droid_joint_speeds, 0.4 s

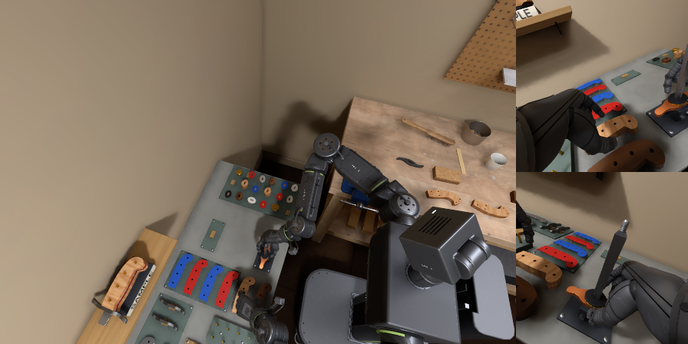R joints 91 42 -113 129 28 -61 123, 459 -44 51, 6 42 -91, 100 -9 3, 23, tips 12 15 104, 13 64 105, 5 37 60, -8 34 54, -18 32 48. L joints 107 58 -124 128 42 -37 96, 475 123 83, 0 -40 -92, -99 12 -5, 24, tips 13 -14 104, 13 -64 106, 6 -36 62, -8 -34 55, -18 -33 50. Torso joints 740. Base. Camera 409 237 1122, 14 -50 -86, -97 -25 -1

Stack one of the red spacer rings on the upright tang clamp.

[0.12, 0.76, -0.20, 0.12, 0.01, 0.47, -0.46, 0.71, 0.000, 0.000, 0.000, 0.000, 0.000, 0.000, 0.000, 0.000, 0.000, 0.000, 0.000, 0.000, 0.000, 0.000, 0.000, -0.02, 0.00, 0.00, -0.01, -0.02, 0.01, 0.01, 0.71, 0.000, 0.000, 0.000, 0.000, 0.000, 0.000, 0.000, 0.000, 0.000, 0.000, 0.000, 0.000, 0.000, 0.000, 0.000, 0.006, 0.000, 0.000, 0.000]
